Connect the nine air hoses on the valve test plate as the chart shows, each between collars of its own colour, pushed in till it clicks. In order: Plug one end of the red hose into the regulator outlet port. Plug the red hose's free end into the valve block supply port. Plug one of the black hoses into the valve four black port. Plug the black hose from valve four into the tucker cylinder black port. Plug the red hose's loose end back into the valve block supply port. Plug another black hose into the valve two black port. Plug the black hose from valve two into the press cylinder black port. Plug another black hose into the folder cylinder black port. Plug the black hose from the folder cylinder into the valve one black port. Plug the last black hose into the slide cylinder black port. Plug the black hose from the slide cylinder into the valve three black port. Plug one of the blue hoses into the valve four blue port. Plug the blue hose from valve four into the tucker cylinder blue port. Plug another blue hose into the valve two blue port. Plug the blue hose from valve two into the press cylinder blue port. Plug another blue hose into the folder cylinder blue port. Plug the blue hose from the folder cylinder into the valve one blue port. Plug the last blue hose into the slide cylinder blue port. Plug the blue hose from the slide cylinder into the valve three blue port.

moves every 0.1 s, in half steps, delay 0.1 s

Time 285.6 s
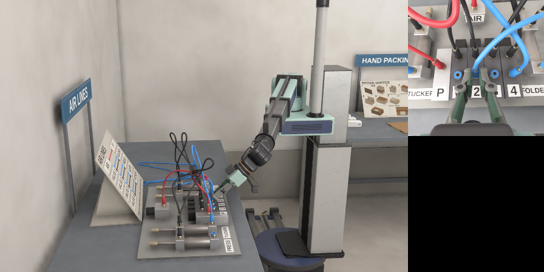C517 R512670624428569496495500600011e561627649

hold
R499502499
hold
hold
R499504499
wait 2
R500512500
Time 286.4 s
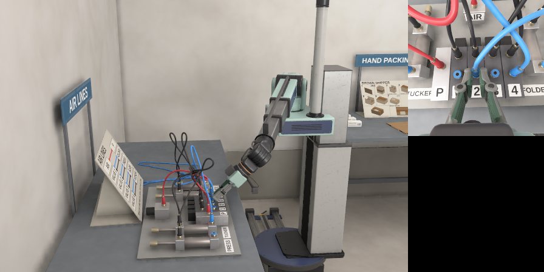C517 R512671623429570496495500600011e560627649

R500518500
R500524500
R500526500
R499528499
R499528499
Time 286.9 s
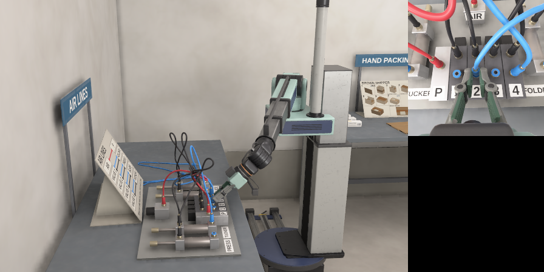C517 R512674624428569496495500600011e561630649

hold
R499518499
R499508499
R499498499
R499496499
hold
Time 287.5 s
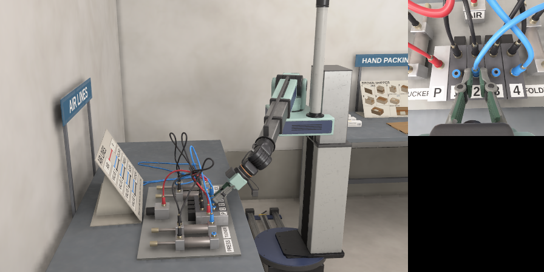C517 R512674624428570496495500600011e560629649

R500496500
hold
hold
R500498500
R500500500499498501514
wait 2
